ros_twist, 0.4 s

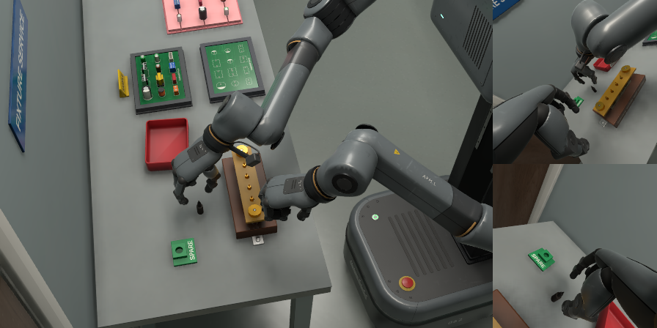R 702 29 74, 5 -1 -100, 99 11 5, 25, tips 17 17 123, 26 74 125, 6 44 75, -13 40 66. L 557 189 171, 3 -2 -100, -89 46 -4, 32, tips 17 -13 123, 26 -79 125, 6 -44 74, -13 -40 66. Camera 786 832 1265, -14 -57 -81, -96 28 -3

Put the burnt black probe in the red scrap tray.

right_twist: {linear: {x: -0.007, y: 0.006, z: -0.074}, angular: {x: 0.00, y: 0.00, z: 0.00}}
right_gripper: {position: 0.016}
right_thumb: {thumb_x: 0.000, thumb_y: 0.011, thumb_z: 0.000}
right_index: {index_x: -0.002, index_y: -0.014, index_z: 0.000}
right_middle: {middle_x: 0.000, middle_y: 0.000, middle_z: 0.000}
right_ring: {ring_x: 0.000, ring_y: 0.000, ring_z: 0.000}
left_twist: {linear: {x: 0.000, y: 0.000, z: 0.000}, angular: {x: 0.00, y: 0.00, z: 0.00}}
left_gripper: {position: 0.032}
left_thumb: {thumb_x: 0.000, thumb_y: 0.000, thumb_z: 0.000}
left_index: {index_x: 0.000, index_y: 0.000, index_z: 0.000}
left_middle: {middle_x: 0.000, middle_y: 0.000, middle_z: 0.000}
left_ring: {ring_x: 0.000, ring_y: 0.000, ring_z: 0.000}
